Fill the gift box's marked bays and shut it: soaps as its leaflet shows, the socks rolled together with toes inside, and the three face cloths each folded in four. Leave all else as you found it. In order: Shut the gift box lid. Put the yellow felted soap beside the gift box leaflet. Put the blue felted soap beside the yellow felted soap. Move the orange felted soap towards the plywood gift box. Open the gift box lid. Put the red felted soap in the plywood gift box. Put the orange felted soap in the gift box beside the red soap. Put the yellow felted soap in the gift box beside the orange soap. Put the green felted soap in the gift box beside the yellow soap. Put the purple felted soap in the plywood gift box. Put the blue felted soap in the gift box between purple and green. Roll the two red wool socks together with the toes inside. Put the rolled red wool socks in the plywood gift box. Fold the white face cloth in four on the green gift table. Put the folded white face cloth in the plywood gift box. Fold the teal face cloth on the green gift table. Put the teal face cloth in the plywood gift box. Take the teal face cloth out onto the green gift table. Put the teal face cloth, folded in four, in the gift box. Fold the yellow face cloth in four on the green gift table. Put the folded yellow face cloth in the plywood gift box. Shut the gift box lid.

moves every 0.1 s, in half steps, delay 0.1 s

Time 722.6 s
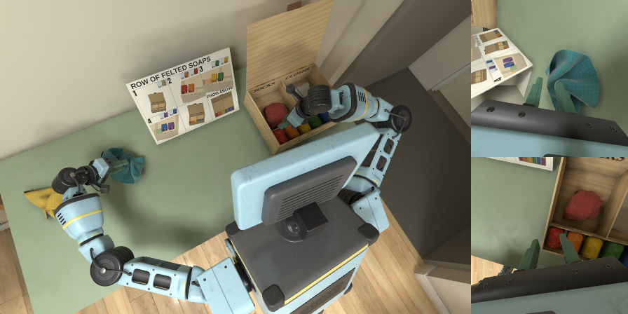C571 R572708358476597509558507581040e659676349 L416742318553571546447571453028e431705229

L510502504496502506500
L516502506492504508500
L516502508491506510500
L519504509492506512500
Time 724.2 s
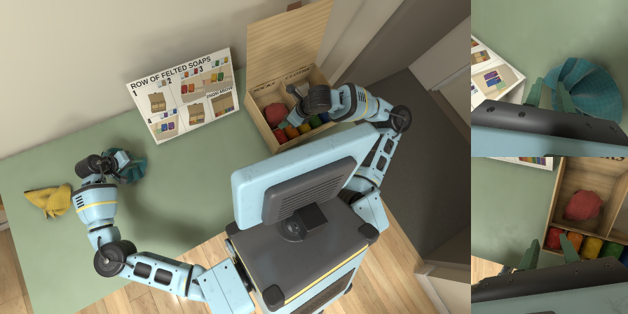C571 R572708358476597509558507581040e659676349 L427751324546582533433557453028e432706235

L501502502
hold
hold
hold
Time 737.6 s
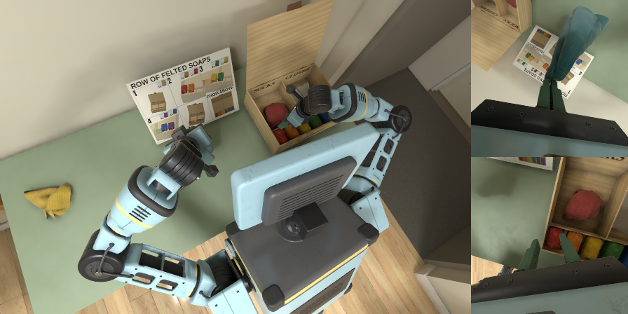C571 R572708358476597509558507581040e659676349 L487662325501574567419539457002e441661241

hold
hold
hold
hold
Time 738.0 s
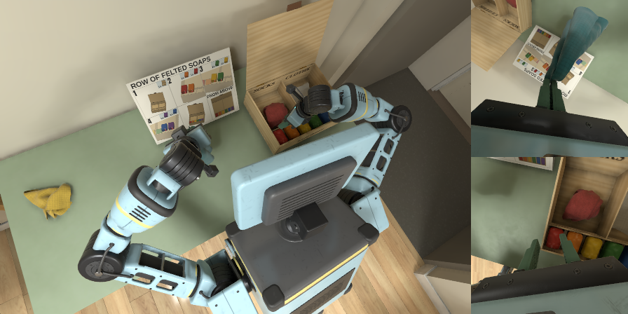C571 R572708358476597509558507581040e659676349 L487662325501574567419539457002e441661241

hold
hold
hold
hold
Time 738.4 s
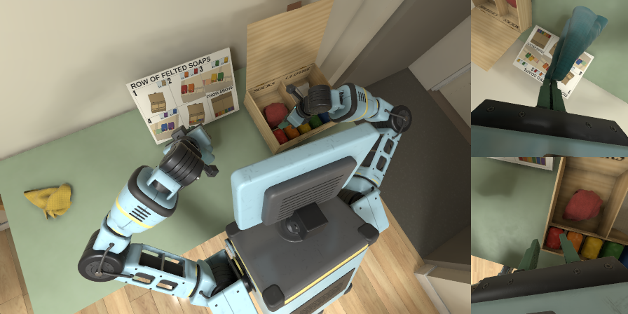C571 R572708358476597509558507581040e659676349 L487662325501574567419539457002e441661241

hold
hold
hold
hold
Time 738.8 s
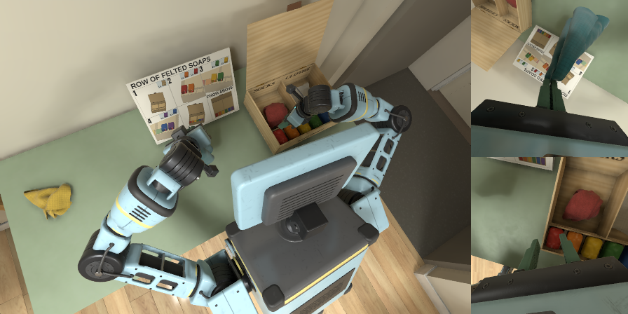C571 R572708358476597509558507581040e659676349 L487662325501574567419539457002e441661241

hold
hold
hold
hold
hold
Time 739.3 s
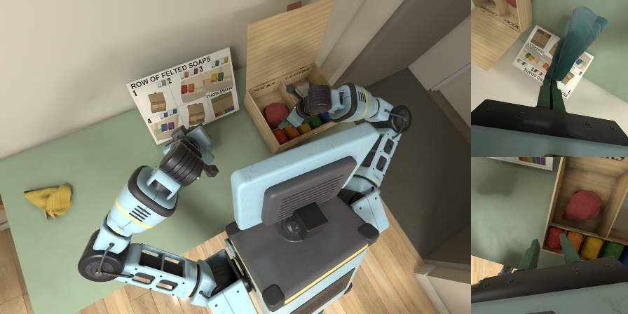C571 R572708358476597509558507581040e659676349 L487662325501574567419539457002e441661241

hold
hold
hold
hold
R491498495501500502493 L502498504501494497500
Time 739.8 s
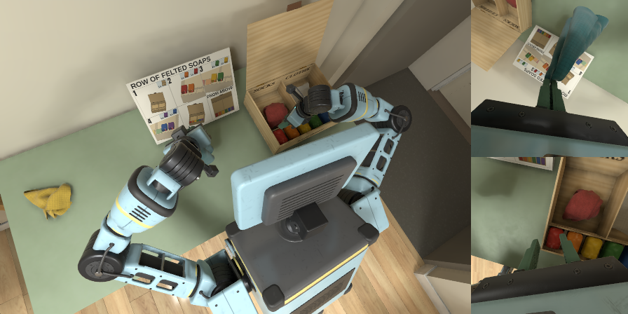C571 R572708358476597509558507581040e659676349 L487662325501574567419539457002e441661241

R483498490503502503500 L505498507500488494500
R475496487506506504493 L506500508501482491500
R470494485509506505493 L506500510502478490500
R468496481507506506500 L506500510501478491500
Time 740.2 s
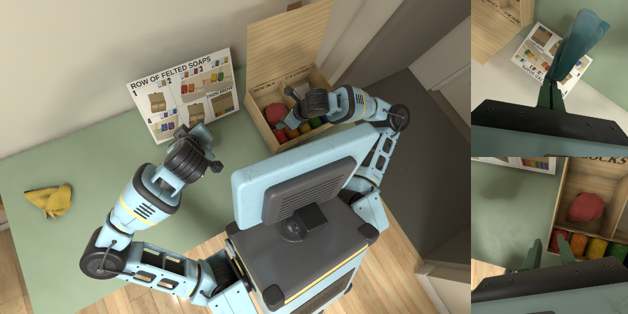C571 R568708356474596513560506580026e657675350 L488662326497574567426543449002e442660242

R468496481508508508500 L506500510500478489500
R469494483508508508500 L506500510502476488500
R468494481509506505500e476480504 L506500510502476488500
R468494481509506505500 L506500510500476489500
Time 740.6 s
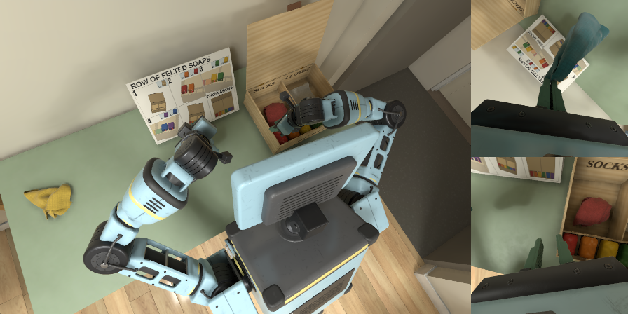C571 R560707352470593520564504576026e652673352 L490662328491574566440549437002e444657245

R469496483507506506500 L506500508501476491500
R469496483508506508500 L506500510502478490500
R469494483508506508500 L506500510502478488500
R468494481507506506500 L508500510500476489500e515484511
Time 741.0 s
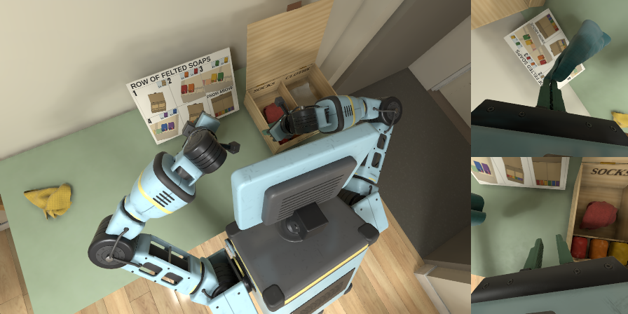C571 R553705348467590528568502574026e646669353 L491662331486575565456554428002e447655249

R468494481509506505500 L508500510501476491500e517482510
R471494482509508505500 L506500510502478490500
R469494483508508508500 L506500508502478488500
R469496483508506508500 L506500508502476488500
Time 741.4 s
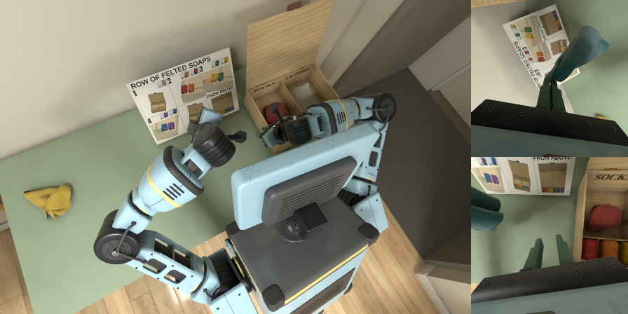C571 R547704344465587534571501570026e638666353 L493662333481576562472556422002e451652251

R469496483507506506500e464478496 L508500510500476489500
R469494483509506505500 L508500510500478489500
R469494483509506505500 L508500510502478490500
R470496480507506506500 L506502508502476490500
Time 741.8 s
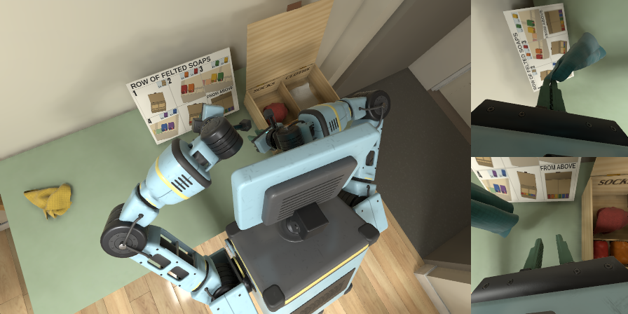C571 R540703341463583541575500567026e629661353 L495662335477578558491558419002e455649255

R471494482508506508500 L506500510500476489500
R469494483509506507500 L508500510500476489500
R469494483509508505500 L508500510502478490500
R468494481507508506500 L508500508502478490500
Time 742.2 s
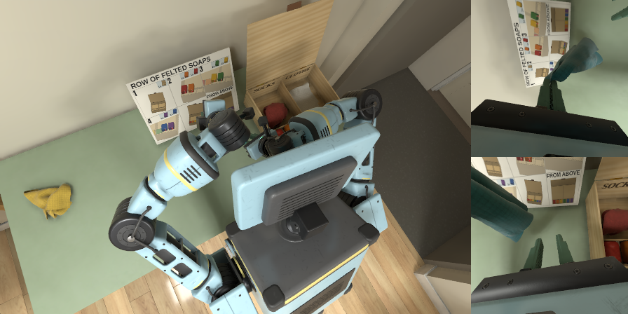C571 R533702337461579548578500563026e620658351 L496662337472580554510558419002e459648259

R468494481508506508500 L508500508502476488500
R471494482509506507500e460480482 L508500510500476489500
R471494484507506506500 L508500510501478491500
R477494486506504504500 L507500506501484493500
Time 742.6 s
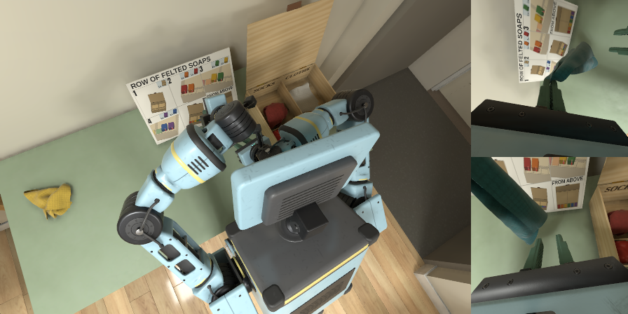C571 R525700332460573556582500558026e609655348 L498662339469582548531557424002e463646262

R485496489503502503500 L504500505501488493500
R491498495
hold
hold
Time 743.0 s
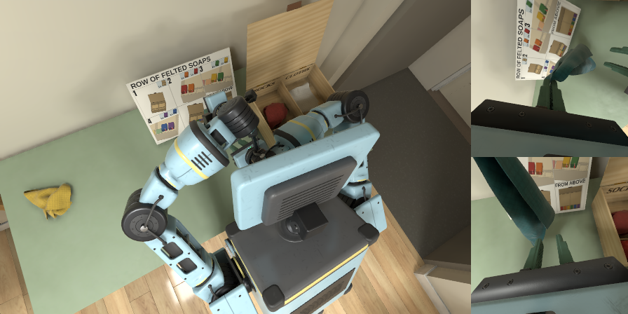C571 R522700330460571558582500557026e604653346 L499662340469583546539556427002e466646264

hold
hold
hold
hold
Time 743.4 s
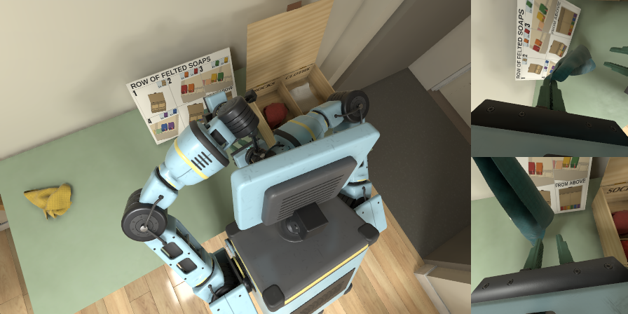C571 R522700330460571558582500557026e604653346 L499662340469583546539556427002e466646264

hold
hold
hold
hold
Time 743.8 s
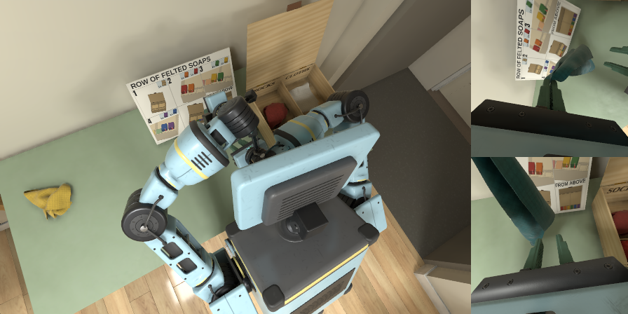C571 R522700330460571558582500557026e604653346 L499662340469583546539556427002e466646264

hold
hold
hold
hold
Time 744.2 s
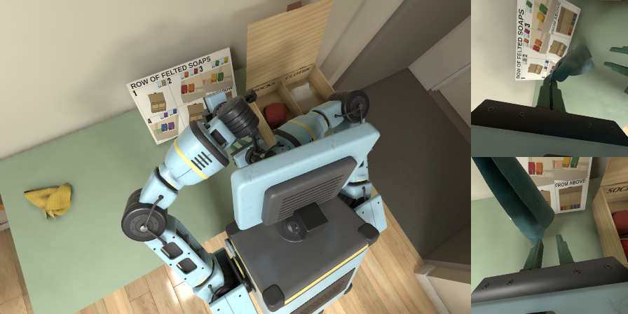C571 R522700330460571558582500557026e604653346 L499662340469583546539556427002e466646264

hold
hold
hold
hold
R493500499500510500500
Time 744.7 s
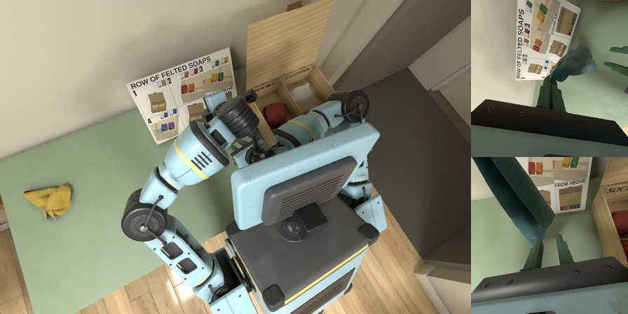C571 R522700330460571558582500557026e604653346 L499662340469583546539556427002e466646264

R486502497500518500500
R480502498500524500500
R479504502499530498500
R482506503499532498500
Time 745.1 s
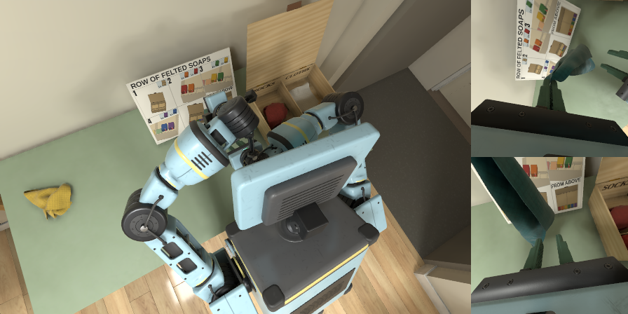C571 R520700330467571562589501546026e598652344 L499662340469583546539556427002e466646264

R485506506500532500500e456494473
R489506509498534501500e461496475
R491508510497532499500
R495512513499530498500
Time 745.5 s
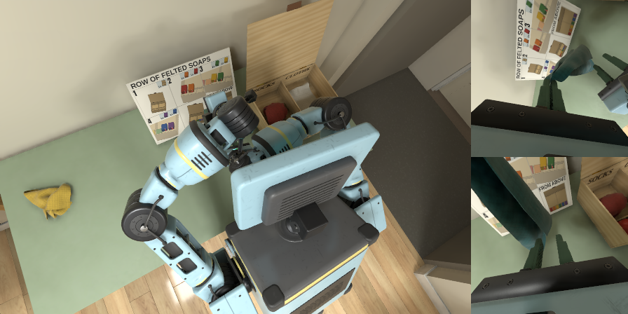C571 R516701332484572567597500522026e588651338 L499662340469583546539556427002e466646264

R496514517500528500500
R500518520500522500500
R503524523500514500500
R503526523500506500500
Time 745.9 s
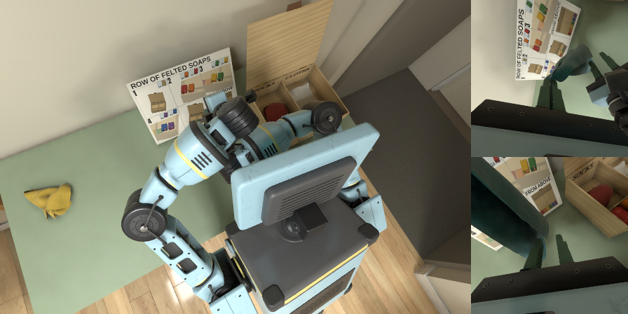C571 R515705335499573568600500502026e582654336 L499662340469583546539556427002e466646264

R501524523500502500500
R499518518
R498512512
R500506506
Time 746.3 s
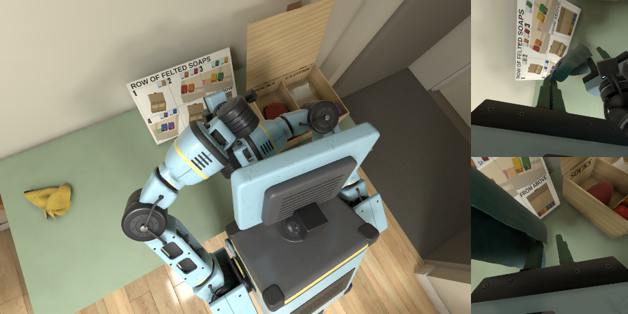C571 R516710340501573568600500499026e582657338 L499662340469583546539556427002e466646264

hold
hold
hold
hold
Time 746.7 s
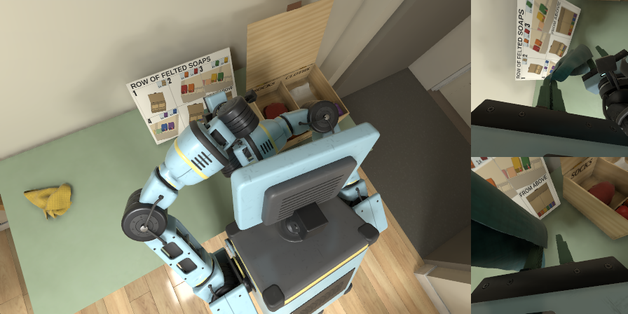C571 R516710341501573568600500499026e582657339 L499662340469583546539556427002e466646264

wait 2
R500500500500500500495
hold
R500502500500500500495
hold
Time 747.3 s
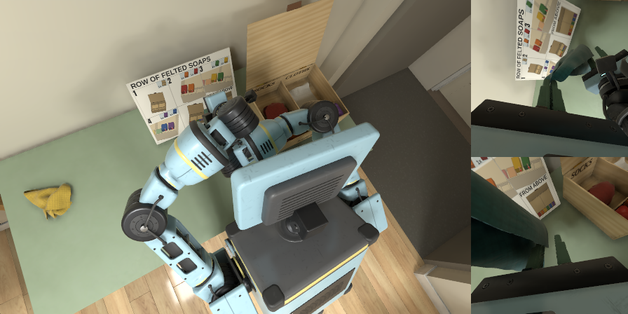C571 R516710341501573568600500499021e582657339 L499662340469583546539556427002e466646264

R500500500500500500495
hold
R500500500500500500497
R500500500
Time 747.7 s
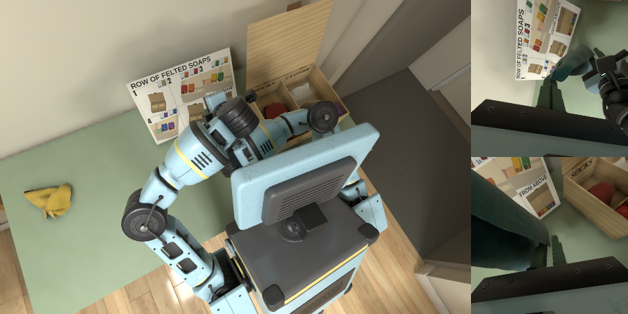C571 R516711341501573568600500499011e582658339 L499662340469583546539556427002e466646264

R500500500500500500497
hold
hold
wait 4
R503498501497492499500 L496502495499500498500
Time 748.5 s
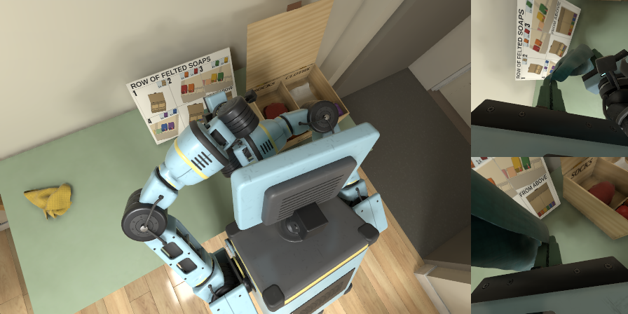C571 R516711341501573568600500499002e582658339 L499662340469583546539556427002e466646264

R505498502494484496500 L492504490498500496500
R508496503493476494500e530492514 L488504488497502493500
R508494503491472493500 L485504485497504493500
R510494502491470493500 L484506483497504493500
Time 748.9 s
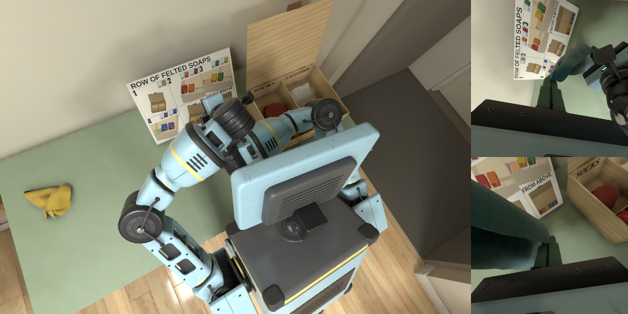C571 R517710341495575566599497510002e586657341 L497663338472584546540554426002e463647262

R510494502491470493500 L487508484496502491500
R510494502491470493500 L487506484496502491500
R509494501491468493500 L488506481497502493500
R510492498491468493500 L488508481497502493500
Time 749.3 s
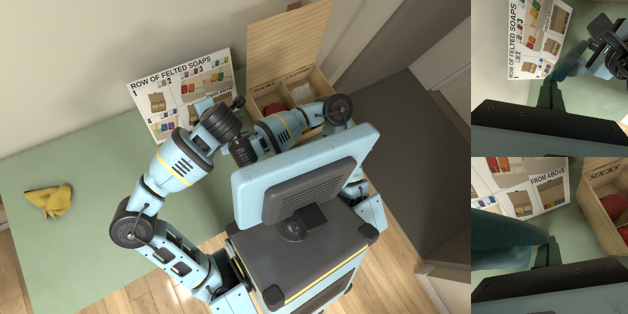C571 R519709342486580559595494530002e595657346 L494664335477587544541550424002e458649259

R510490498491470493500 L489510483496504491500
R508490499491470493500e532500510 L489510483496504491500
R508492499490470491500 L488510481496504491500
R507490497492470490500 L490510480495502493500
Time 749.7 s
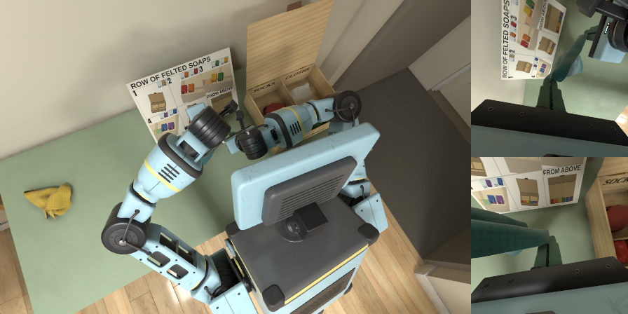C571 R521707341478584549585492552002e603658349 L492666331484589543542545421002e454652256

R507490495492470490500 L490510480494502496500
R507490497495472489500 L490512480492502497500
R509490496498472486500 L490512480492502497500
R509488496500470485500 L491512480494502496500
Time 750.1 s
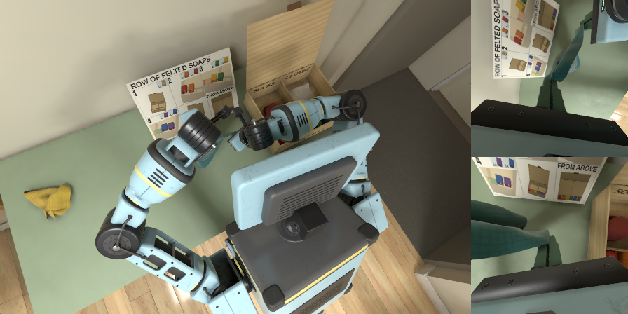C571 R523704340474589537568490573002e608660351 L489669326489592538543539419002e450655254

R509486496500470485500 L491512480495502498500
R508486494498472486500 L491512480493502499500
R510486494497472484500 L494514481492502497500
R510486494499472483500 L494516481494502496500e489504485
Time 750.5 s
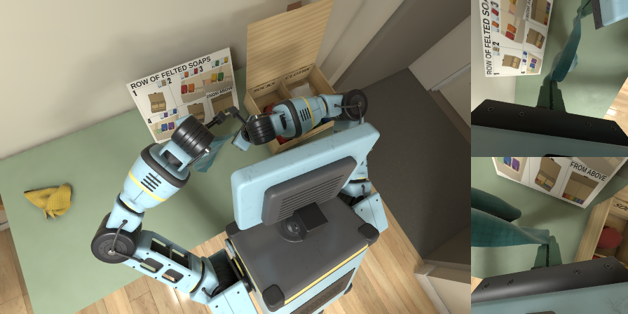C571 R525701339477592531548483586002e608660351 L487671322491594534542535416002e448656251

R508484494500472485500 L494516481494502496500
R508484492500470485500 L496514480494504496500
R510484494500470485500e498492494 L497516482493502499500
R508484494500472485500e497488493 L499518483493502499500
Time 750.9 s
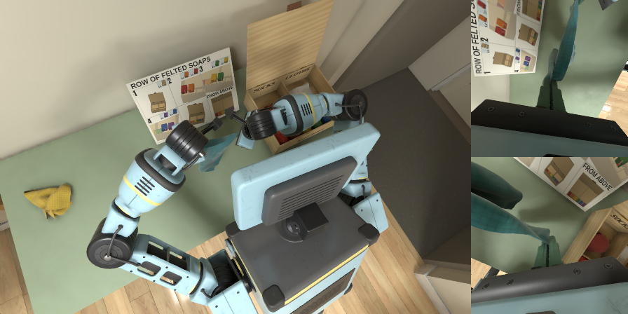C571 R527698338482595526529480594002e608659350 L486674318494595530541530414002e445658248

R508484492498472486500 L501518482493502499500
R507482491497470488500 L499516481493502499500
R507482491498470490500 L499518483493504499500
R507482491498468490500 L502518484493504499500
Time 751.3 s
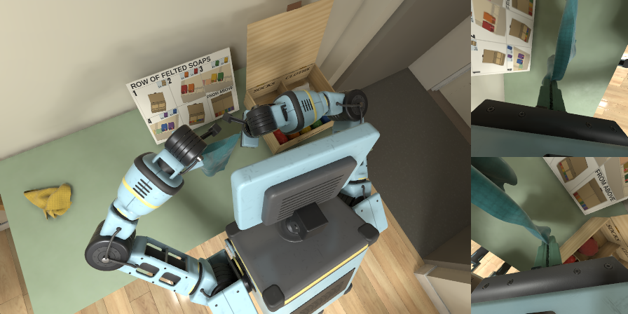C571 R528695336487597522505479598002e607658349 L485678314495597526540525412002e444660247

R507482491499468492500 L501518482493502499500
R507482491497470493500 L501520482493502499500
R507480491496470491500 L502520484494502500500
R506480489498468490500 L505518485494502500500e497500493
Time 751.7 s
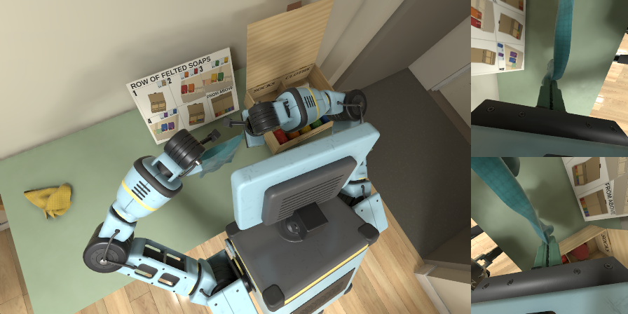C571 R530690334489598517477481595002e606658349 L486683309497598520538520410002e442662245

R506480489499470492500 L505518487493502499500e497496488
R507484491498476494500 L504514490e499492487
R504490494498484494500 L501510493497502499500e500492489
R501494497 Le500496494
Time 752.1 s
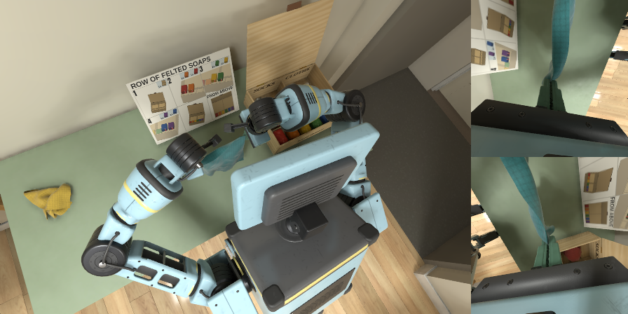C571 R532686332492599513455485588002e605657349 L486687306497599516537516408002e441662243

R500498500500498500500 L499502498
hold
hold
hold
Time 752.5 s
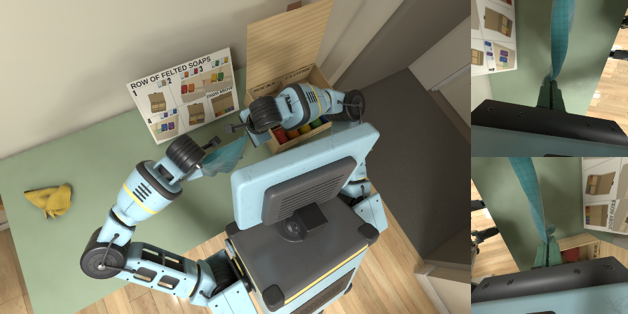C571 R532685331493599512452486587002e605657348 L486687306498599515536515408002e441661243

hold
hold
hold
hold
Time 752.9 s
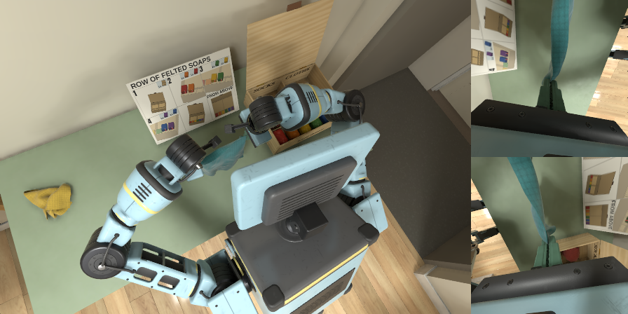C571 R532685331493599512452486587002e605657348 L486687306498599515536515408002e441661243

hold
hold
hold
hold
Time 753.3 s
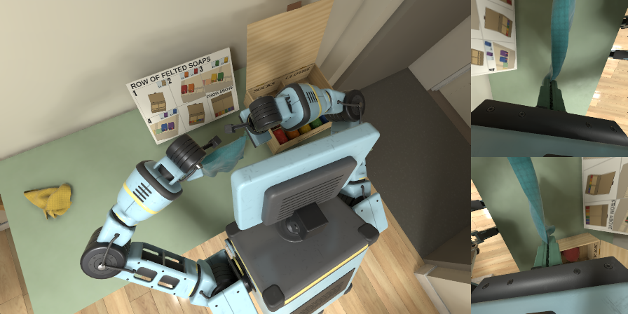C571 R532685331493599512452486587002e605657348 L486687306498599515536515408002e441661243

hold
hold
hold
hold
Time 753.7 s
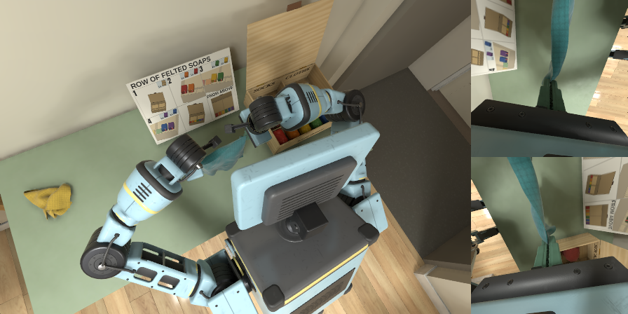C571 R532685331493599512452486587002e605657348 L486687306498599515536515408002e441661243

hold
hold
hold
hold
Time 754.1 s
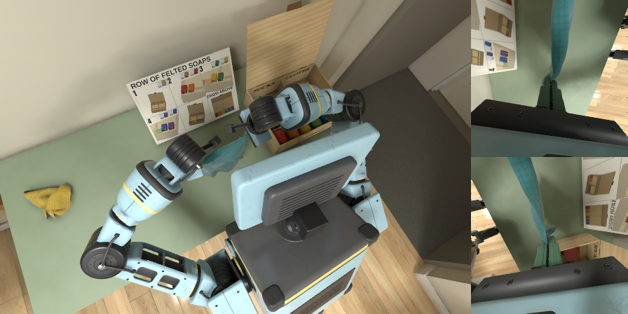C571 R532685331493599512452486587002e605657348 L486687306498599515536515408002e441661243

hold
hold
hold
hold
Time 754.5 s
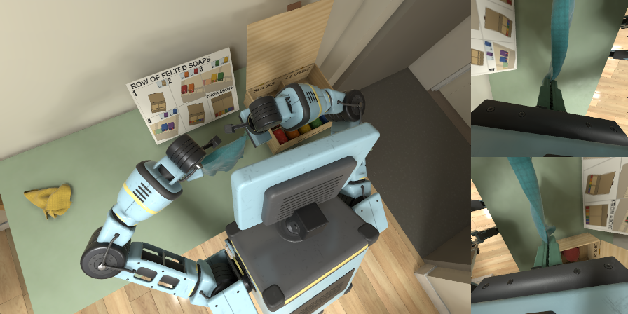C571 R532685331493599512452486587002e605657348 L486687306498599515536515408002e441661243

hold
hold
hold
hold
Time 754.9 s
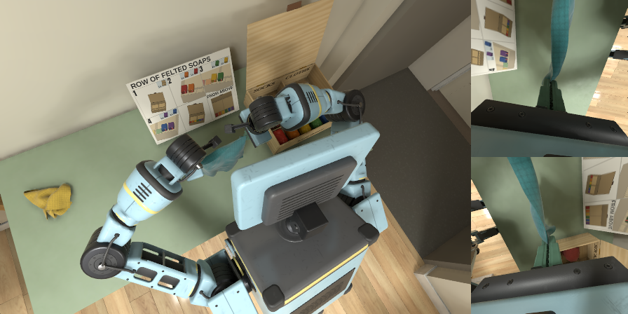C571 R532685331493599512452486587002e605657348 L486687306498599515536515408002e441661243

hold
R500512500 L500512500
R501526502 L498526501499500503500
R499536507e506514508 L495536504
R498540512499498498500e506514508 L492542508
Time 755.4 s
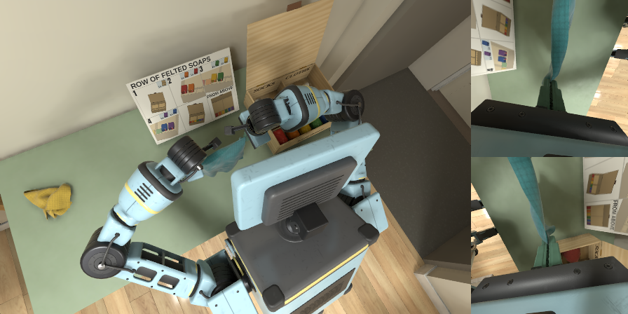C571 R532689332493599512452486587002e605658349 L486691306497599515536515408002e441662243

R495540515 L489546511
R489538520500500500500 L489542515501500502500
R487534525 L487538521
R485530530 L483536527
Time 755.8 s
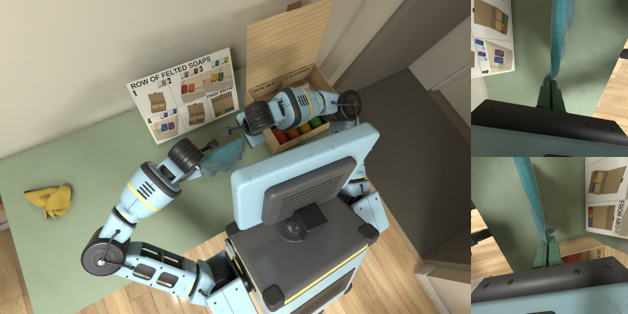C571 R530698336494599512452486586002e605662351 L484701309496599515536516408002e439667243

R482526534 L480530530
R480522535 L479526533
R480520535 L478522535
R480522535 L478522535
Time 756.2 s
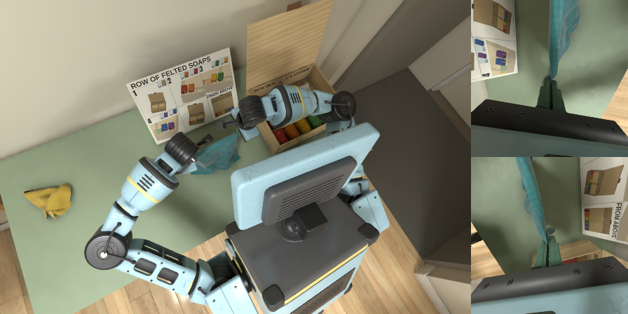C571 R526703343494599512452486586002e603667353 L480707316496599515536516408002e439671246

R481524532 L480524535
R483526531 L481526532500498500500
R483528531e492512501 L481528532500496500500
R482530529e491508499 L481530532502494499500
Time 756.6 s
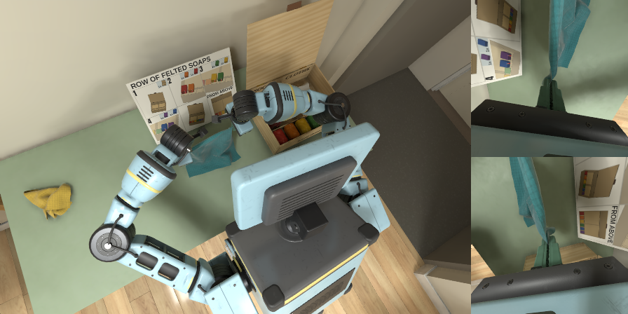C571 R523708350493599512452486587002e601670353 L476712322496599515536515408002e439674250

R483530527e492514501 L482532529502494499500
R486530528 L482530529500494500500
R484530529 L484532529499494498500
R485534526 L484534529499494498500
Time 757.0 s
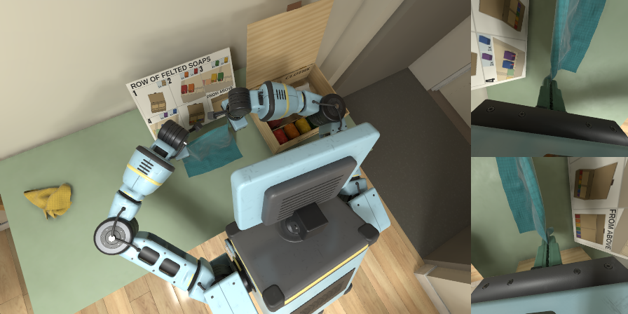C571 R519715357493599512452486587002e599673353 L472720330496599515541515410002e440677253

R485534526 L483534527502494499500
R487534525 L483534527502494499500
R486536523 L485536526502494499500
R488536523 L486536523500494500500
